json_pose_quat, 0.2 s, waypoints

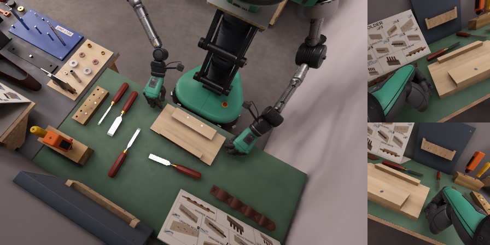R 528 -105 841, 21 33 -92, 98 -4 21, 0, tips 21 44 81, 18 48 125, 6 44 74, -10 40 66, -22 38 60. L 544 230 841, 18 -35 -92, -98 4 -21, 0, tips 21 -44 80, 17 -48 124, 6 -44 74, -10 -40 66, -22 -39 60. Base. Camera 831 147 1732, -30 -13 -94, -49 87 4
{"right": {"position": [0.528, -0.105, 0.841], "rotation": [0.045, -0.695, -0.691, -0.197], "gripper": 0.000, "thumb": [0.021, 0.044, 0.081], "index": [0.018, 0.048, 0.125], "middle": [0.006, 0.044, 0.074], "ring": [-0.010, 0.040, 0.066], "little": [-0.022, 0.038, 0.060]}, "left": {"position": [0.544, 0.230, 0.841], "rotation": [0.052, 0.665, -0.720, 0.194], "gripper": 0.000, "thumb": [0.021, -0.044, 0.080], "index": [0.017, -0.048, 0.124], "middle": [0.006, -0.044, 0.074], "ring": [-0.010, -0.040, 0.066], "little": [-0.022, -0.039, 0.060]}, "base": [0.000, 0.000, 0.000]}

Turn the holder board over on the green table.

{"right": {"position": [0.528, -0.104, 0.834], "rotation": [0.045, -0.695, -0.691, -0.196], "index": [0.017, 0.047, 0.125], "middle": [0.007, 0.044, 0.074]}, "left": {"position": [0.543, 0.230, 0.835], "rotation": [0.053, 0.665, -0.720, 0.193], "thumb": [0.021, -0.045, 0.081], "index": [0.017, -0.047, 0.125]}}
